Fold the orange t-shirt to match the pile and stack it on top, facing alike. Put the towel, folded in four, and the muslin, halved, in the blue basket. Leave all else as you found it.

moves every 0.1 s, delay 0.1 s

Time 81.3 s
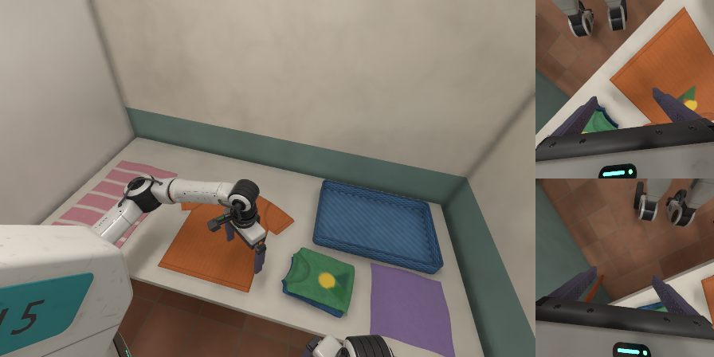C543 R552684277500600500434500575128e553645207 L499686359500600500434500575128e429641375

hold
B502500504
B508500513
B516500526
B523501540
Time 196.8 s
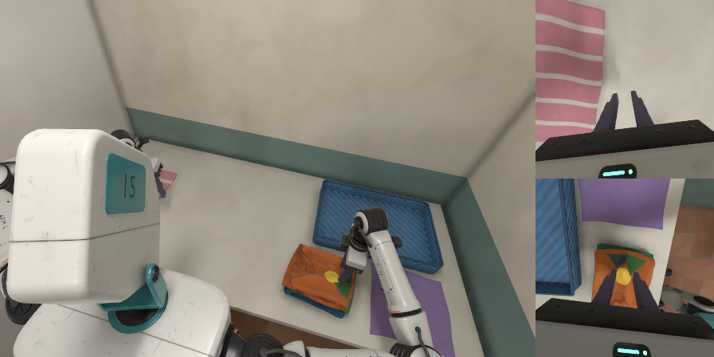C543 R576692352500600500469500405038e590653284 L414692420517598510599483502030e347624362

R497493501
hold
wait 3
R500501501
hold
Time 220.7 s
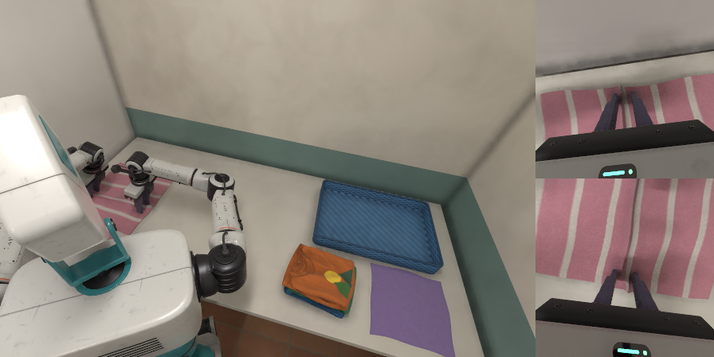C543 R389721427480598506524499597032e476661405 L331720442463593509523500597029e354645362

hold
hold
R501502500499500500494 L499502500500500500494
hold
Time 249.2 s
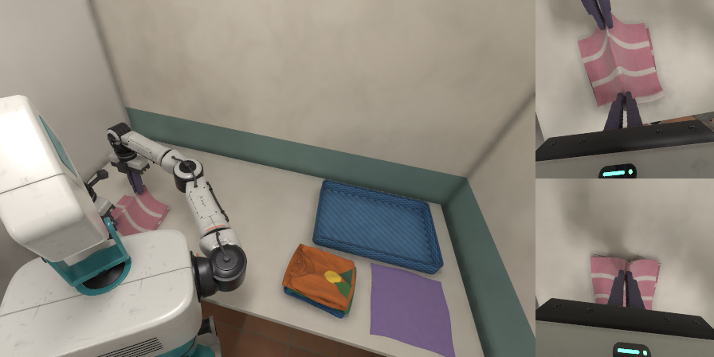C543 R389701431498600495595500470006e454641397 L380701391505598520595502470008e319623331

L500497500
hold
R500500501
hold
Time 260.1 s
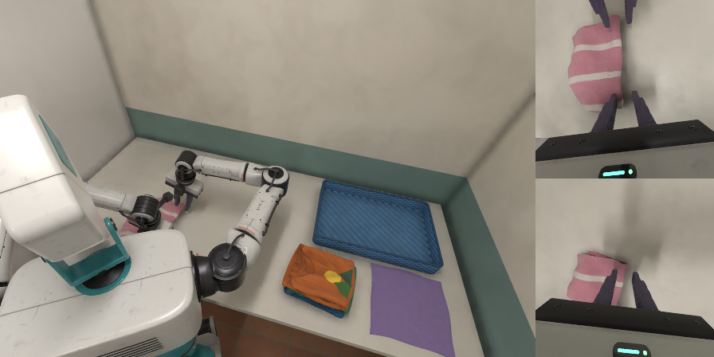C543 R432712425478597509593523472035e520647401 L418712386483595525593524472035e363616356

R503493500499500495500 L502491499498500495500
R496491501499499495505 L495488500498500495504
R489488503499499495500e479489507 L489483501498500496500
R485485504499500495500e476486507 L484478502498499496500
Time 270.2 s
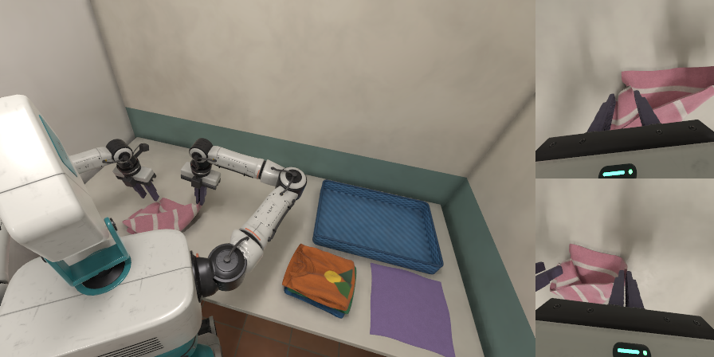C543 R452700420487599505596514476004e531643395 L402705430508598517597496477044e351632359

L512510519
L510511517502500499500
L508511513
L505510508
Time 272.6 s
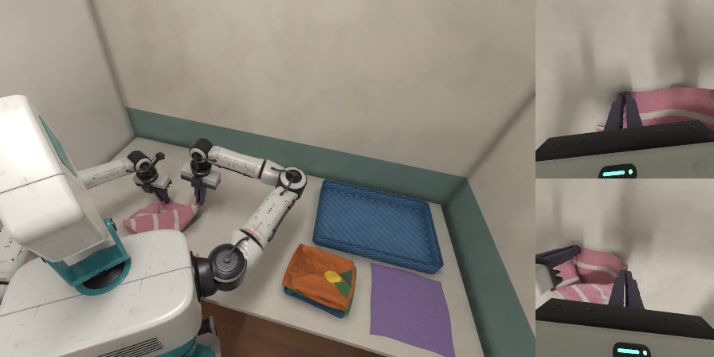C543 R452700420487599505596514476004e531643395 L410721438510598519597495476007e361644364

L503502499500500500500
L503502499
L502502499
L502502499
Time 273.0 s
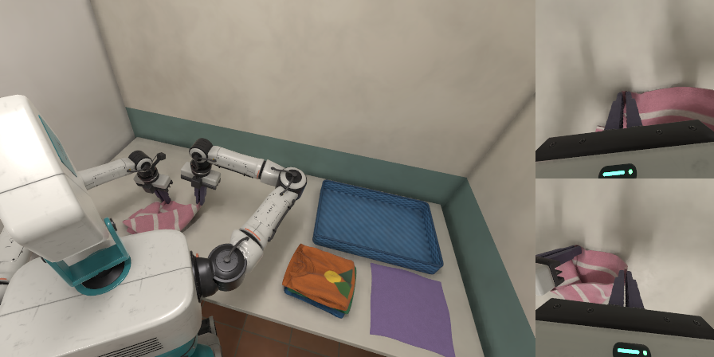C543 R452700420487599505596514476004e531643395 L411721437510598519597495476007e361644364

hold
hold
hold
R499498500501500499500 L498497499
R498495501502500499500 L495491499
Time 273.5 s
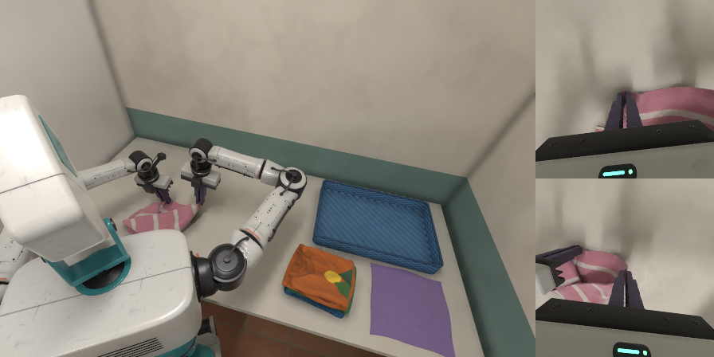C543 R452699420487599505596513476004e531642395 L411720437510598519597495476007e361643364

R497493501502500498500e495491502 L491485499501500500500
R497492500503501498500 L490482499502500501500
R497491500503501498500 L488479499502500501500
R497490500503500498500 L487477499
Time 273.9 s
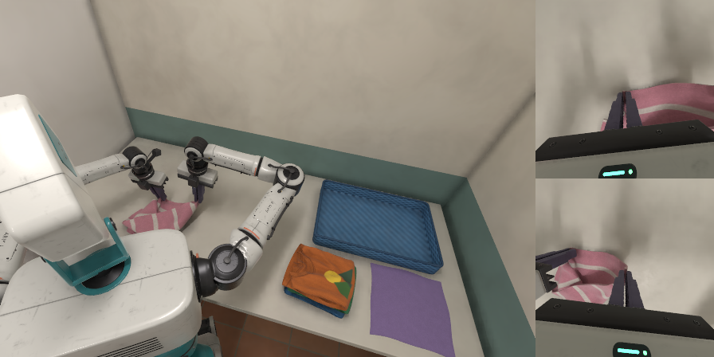C543 R450696421491599509596511476004e529639396 L407713437509597521597496476007e356638362

R496489501503500497500 L485475499501500501500
R495488501504500496500 L485474499502500501500
R495487501504501497500 L486472499502500501500
R496487501505501497500 L485471499502500501500
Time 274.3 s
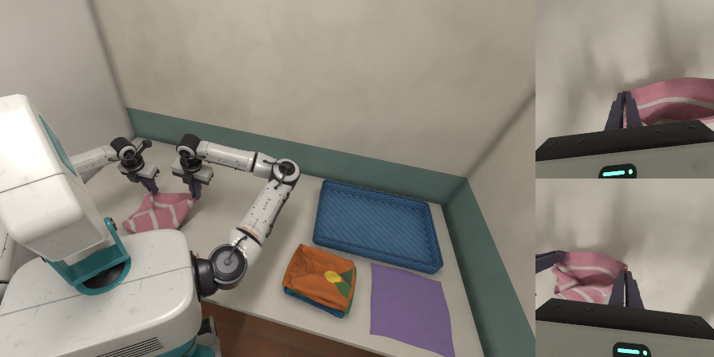C543 R448691421495599515597508476004e525636397 L400701436507597524597498476007e351632359

R495486502505500497500 L486471500502500500500
R495486502504500497500 L486472501502500500500
R495485502504500497500 L487473502502500500500
R496484502505501497500 L489472503502500500500
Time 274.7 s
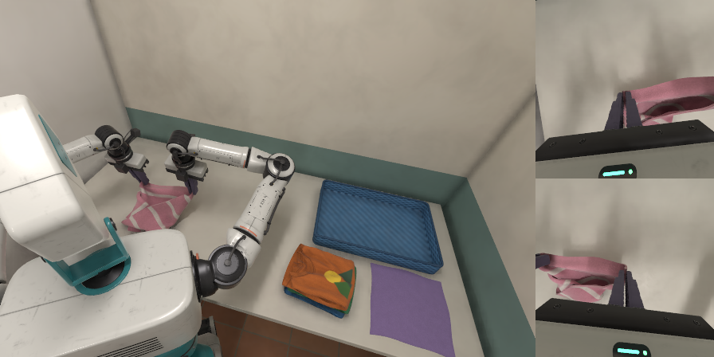C543 R446684422500598522597506477004e520632398 L394689436507596527597499476007e347626356

R495483503506501497500 L489472503502500500500
R495481503506500497500 L490472503503500500500
R494478504506500497500 L490471504505500499500e494486491
R494475505507500497500e487482498 L490468505506500499500e493485490
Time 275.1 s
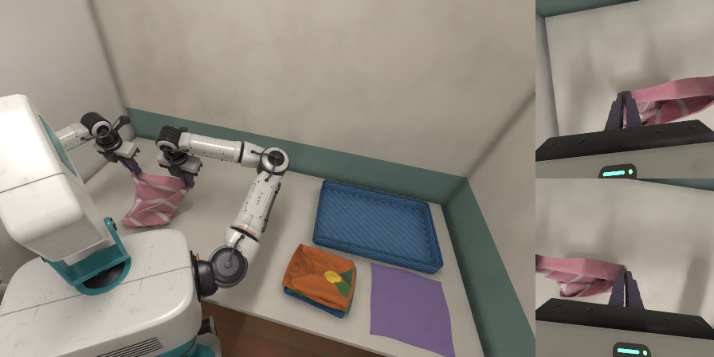C543 R444677423503595530597504476004e516628399 L390678437508595531597500476007e346623354

R493471505508500497500e488474494 L489466506506500498500
R493469505508501497500e487470491 L490465506507500498500
R492467506508501497500e486469488 L489464505508500498500
R492466506509500496500e486466484 L490463506508500498500
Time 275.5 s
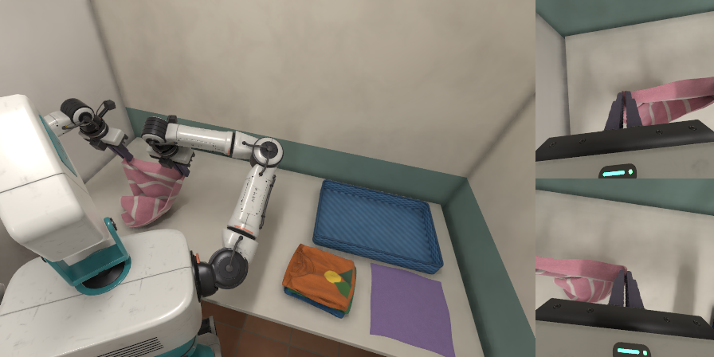C543 R440662425507590542597503476004e509614395 L385661440511590542597500476007e341616348

R492464506510500496500e486467483 L490462506508499498500
R492462506510500497500e485473485 L490462506509500498500
R492462506509501497500e485473483 L490463506510500498500
R492462506509501496500e484475482 L490463507510500498500
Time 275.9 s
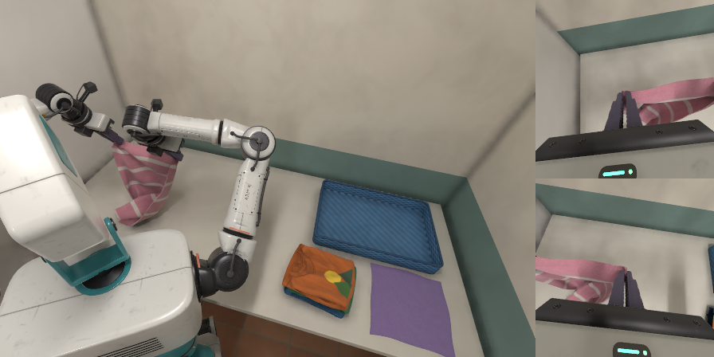C543 R436646428511583555597502476004e503601387 L381644442513583554597500476007e338612343

R492462506510500496500e484478482 L490463506509500497500
R492463506510500496500e485478479 L491463506509500497500
R493463506509500497500e485480481 L491465506509500498500
R493464506509500497500e486486485 L491466506509499498500
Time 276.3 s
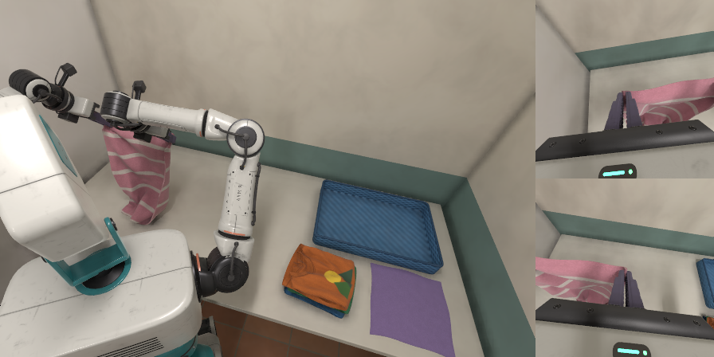C543 R433629430515574566597501476004e496591379 L377628445516575565597500476007e336609339

R493466506509500497500 L492468505509500498500
R494469505508500497500 L493471505509500498500
R494471504507500497500 L493472505508500498500
R495473504507500497500 L494475504507500499500
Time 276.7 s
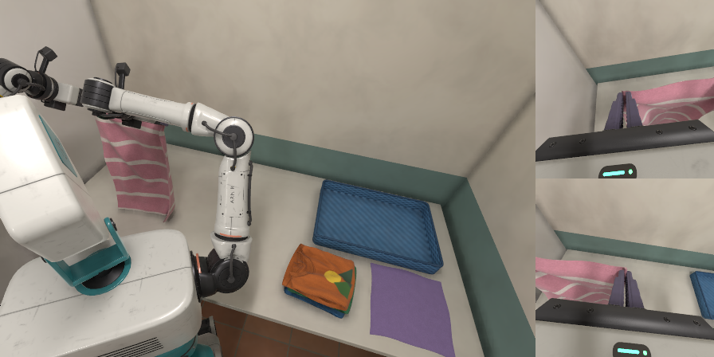C543 R430615432518565574597500477004e491588374 L374614447518565574597500476007e335607337

R496476504506501498500 L495478503506500499500
R496480504505501498500 L495482503505499499500
R497485503504500498500 L496486502504500499500
R498489502503500499500 L498489502503500499500
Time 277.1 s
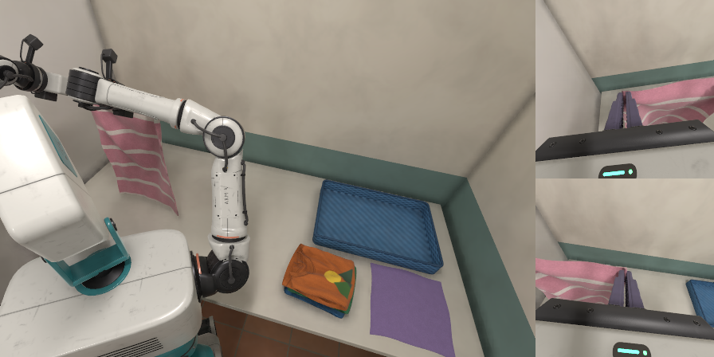C543 R428606434520559578597500476004e486586371 L372606448519559578597500476007e335606336

R499493501 L499493501
R500498500501500500500
hold
hold
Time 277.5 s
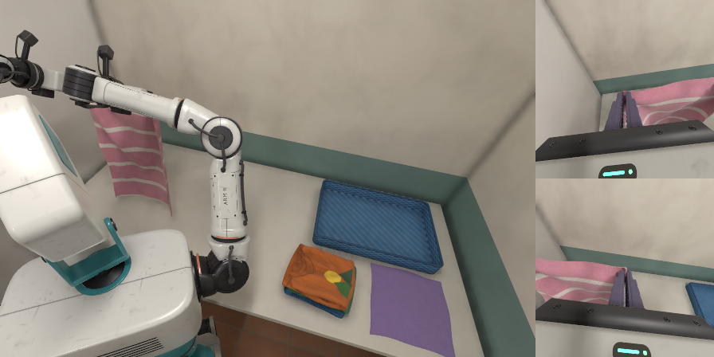C543 R427605434519557580597500476004e486586371 L371605448520558579597500476007e335606336

hold
hold
hold
hold
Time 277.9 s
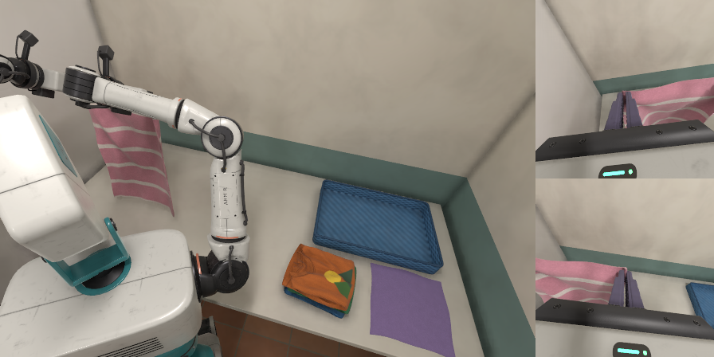C543 R427605434519557580597500476004e486586371 L371605448520558579597500476007e335606336

hold
hold
hold
hold
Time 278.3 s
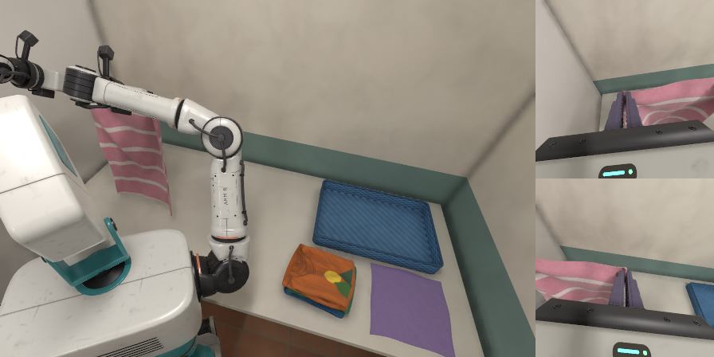C543 R427605434519557580597500476004e486586371 L371605448520558579597500476007e335606336

hold
hold
hold
hold
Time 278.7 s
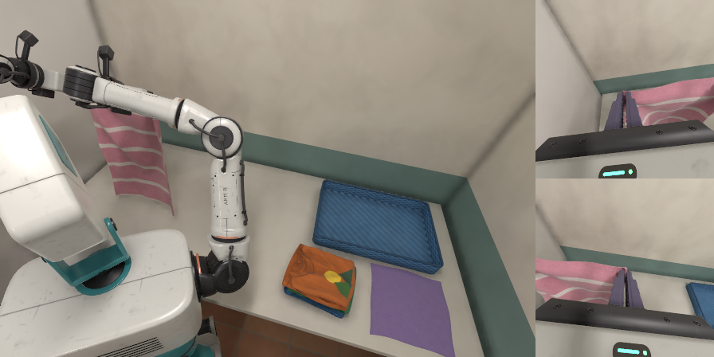C543 R427605434519557580597500476004e486586371 L371605448520558579597500476007e335606336

hold
hold
hold
hold
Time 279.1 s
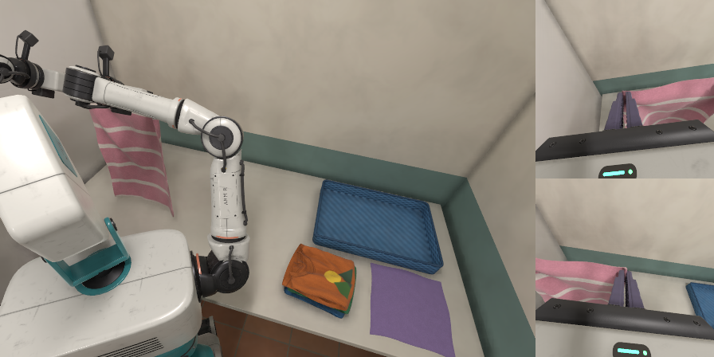C543 R427605434519557580597500476004e486586371 L371605448520558579597500476007e335606336

hold
hold
hold
hold
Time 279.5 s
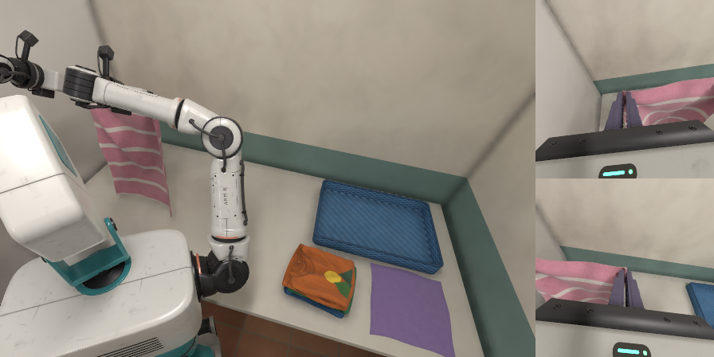C543 R427605434519557580597500476004e486586371 L371605448520558579597500476007e335606336

hold
hold
hold
hold
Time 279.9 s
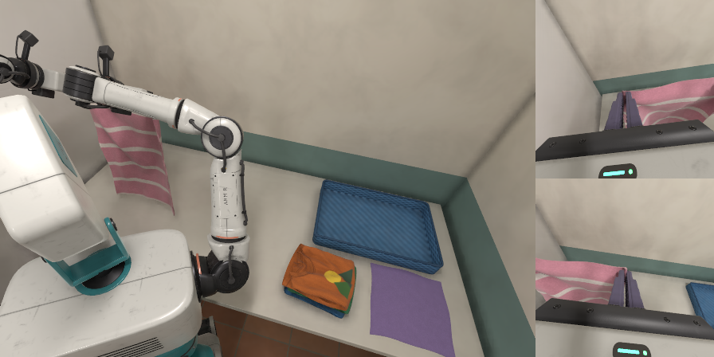C543 R427605434519557580597500476004e486586371 L371605448520558579597500476007e335606336

hold
hold
hold
hold
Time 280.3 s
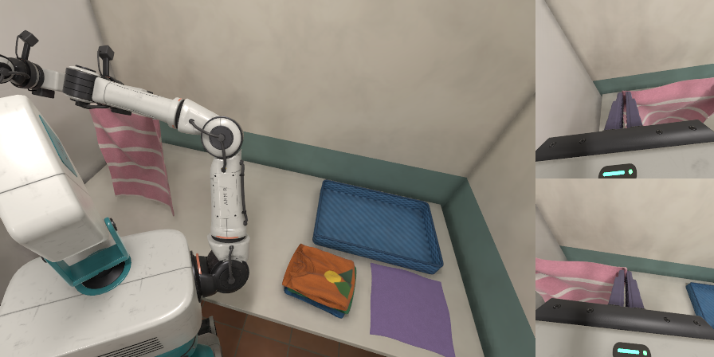C543 R427605434519557580597500476004e486586371 L371605448520558579597500476007e335606336

hold
hold
hold
hold
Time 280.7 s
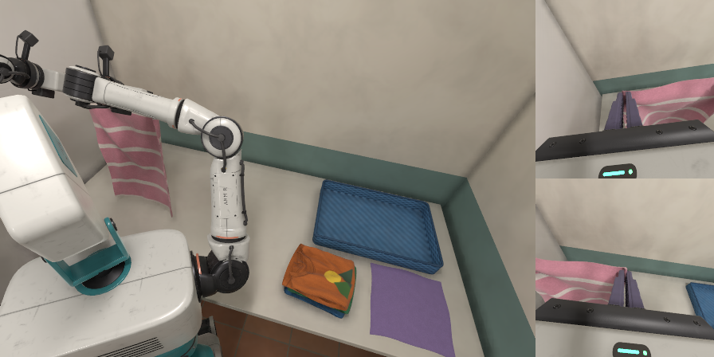C543 R427605434519557580597500476004e486586371 L371605448520558579597500476007e335606336

hold
hold
hold
hold
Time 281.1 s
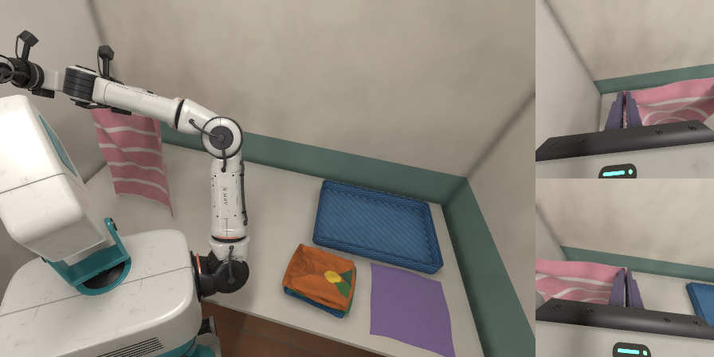C543 R427605434519557580597500476004e486586371 L371605448520558579597500476007e335606336

hold
hold
hold
hold
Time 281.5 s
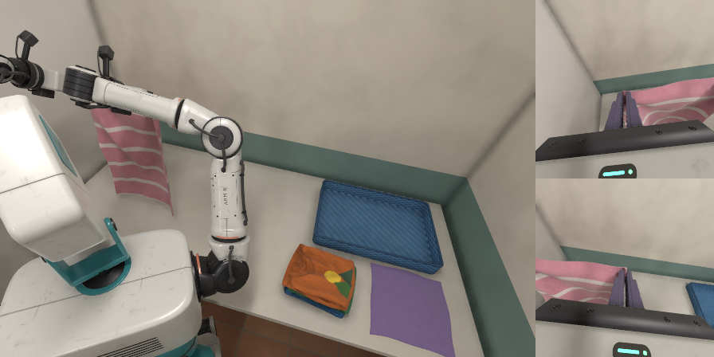C543 R427605434519557580597500476004e486586371 L371605448520558579597500476007e335606336

hold
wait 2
R500502497499500500500 L498503497
R499505493498500500500 L497506494498500501500
R499508490497500500500 L496508491497500501500
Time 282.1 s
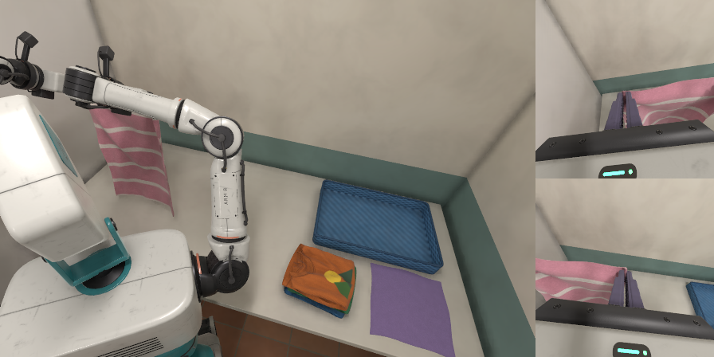C543 R427605433519558579597500477004e486586371 L371606447520558579597500476007e334606335

R499510488496501500500 L496509489496500501500
R498511487495501501500 L495511487496500502500
R497511487495500501500 L495511486495500502500
R497512486495500501500 L495512485495500501500
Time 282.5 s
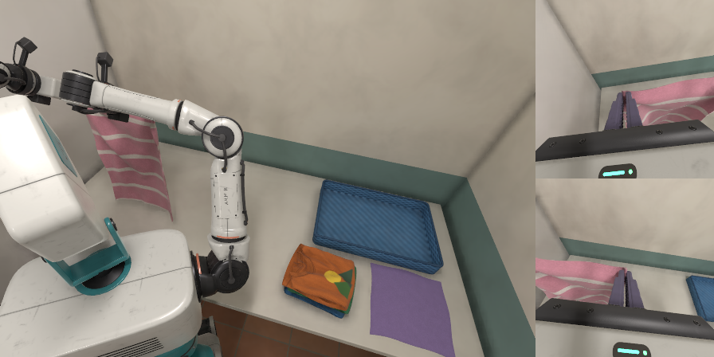C543 R426610427518564575597500477004e487586371 L369610441518564575597500476007e331607332

R497513485495501501500 L496513485495500501500
R496514484495501501500 L495515484495500502500
R496516483495500501500e500499499 L494516483494500502500
R496517482494500501500e500496495 L494517482494499502500
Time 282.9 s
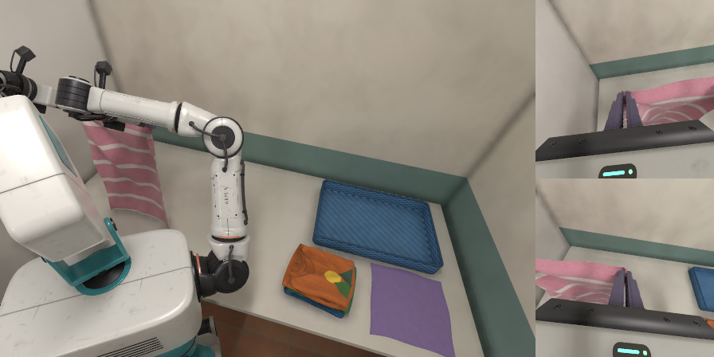C543 R424617420517569570597500477004e486586371 L368617434518569570597500476007e327608329

R496517481493500501500e500495492 L494518481494499502500
R495517480493500501500e499497495 L493519480493500502500
R495519480494501501500e499500499 L493519480493500502500
R495520479493501502500 L494520480493500502500
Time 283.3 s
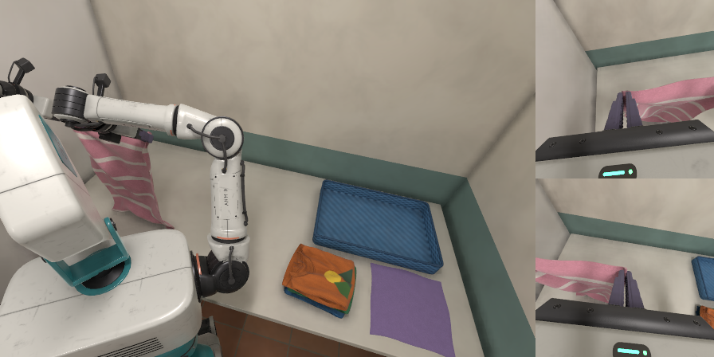C543 R422624412515576564597500476004e486585369 L366624426516576563597500476007e323609325

R495520479493500502500 L494520479493500502500
R495519479493500501500 L493520478493500503500
R495520479493500501500 L493520478493500503500e493501490
R494520478492500501500 L493520479492500502500
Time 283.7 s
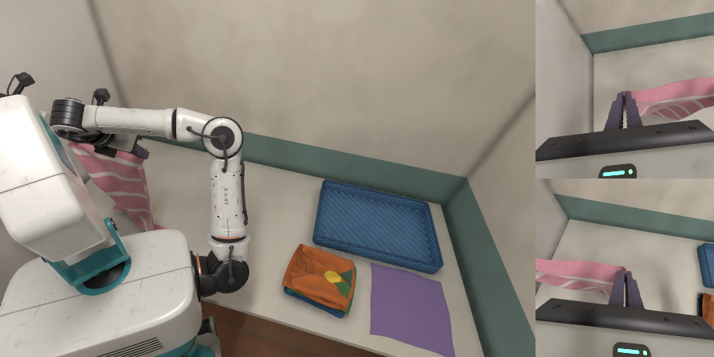C543 R420633403513582556597500477004e486585370 L364633417513582556597500476007e320611321

R495520479492501502500 L493520479492500502500
R495520480493501502500 L494520479493500502500
R495520480493500501500 L494520479493500502500
R495520479492500501500 L494520479492500503500
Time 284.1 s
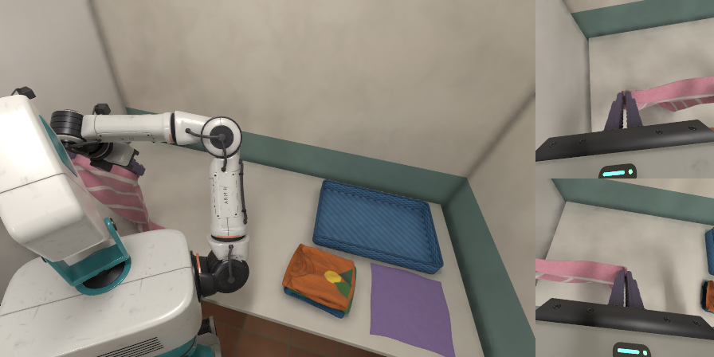C543 R418641394511587547597500476004e485587372 L361641408512587547597500476007e317613318

R494521478491500502500 L493521479491500503500
R494522478491500502500 L493522478491500503500
R494523477491500502500 L493523477491500503500
R494523476491500502500 L493524476491500503500
